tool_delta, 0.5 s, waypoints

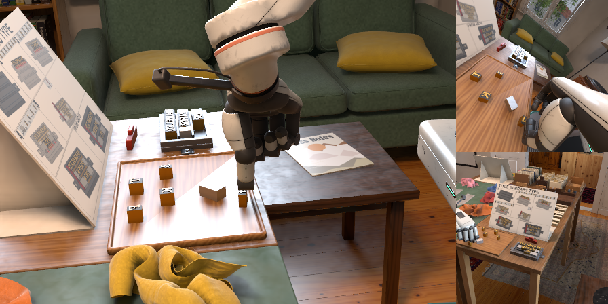R 11 431 867, 0 100 1, 13 -1 99, 10, tips 24 44 155, 25 89 157, 9 62 105, -14 57 93, -30 56 85. Camera 474, -2 40 91, 100 5 0

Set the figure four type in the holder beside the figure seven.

R495489505501500494499t500499500i500499500m500500499r500500500l500500499
